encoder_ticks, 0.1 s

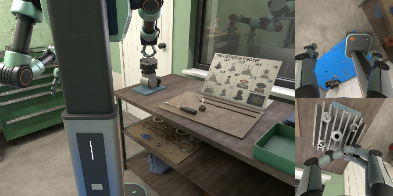R joints 51 -2 55 -2 -105 -66, 675 -227 239, 0 0 -100, 40 92 0, 0, tips 0 -10 129, 12 6 130, -12 6 130. L joints -29 12 134 11 -103 99, 277 254 132, 0 0 -100, 0 -100 0, 126, tips 0 75 145, 12 -74 147, -12 -74 147. Torso joints 836. Base. Camera -784 -250 540, 92 3 -40, 2 -100 -2
2625,2023,2679,2026,855,1303,0,0,-10,129,12,6,130,-12,6,130,1714,2185,3573,2177,879,3171,126,0,75,145,12,-74,147,-12,-74,147,836,0,0,2048

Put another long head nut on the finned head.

2622,2020,2684,2025,856,1640,0,0,-8,128,12,5,129,-12,5,130,1715,2186,3573,2178,879,3171,126,0,75,145,12,-74,147,-12,-74,147,836,0,0,2048
